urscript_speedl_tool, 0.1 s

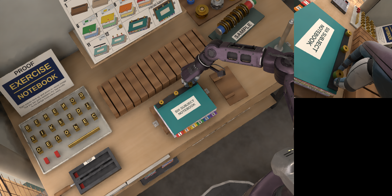R 55 1327 598, -1 100 -1, -92 -2 -39, 7, tips 10 24 105, 13 50 106, 6 38 59, -8 34 53, -18 33 47. Base. Camera 1413, -8 92 38, 100 9 0

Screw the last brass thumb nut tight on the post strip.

speedl(in_tool([0.000, 0.000, 0.000, 0.00, 0.00, 0.00]), a=5)
rq_move(214)
set_thumb([-0.022, -0.002, 0.001])
set_index([0.016, 0.003, 0.001])
set_middle([0.000, 0.000, 0.000])
set_ring([0.000, 0.000, 0.000])
set_little([0.000, 0.000, 0.000])
set_base([0.000, 0.000, 0.00])
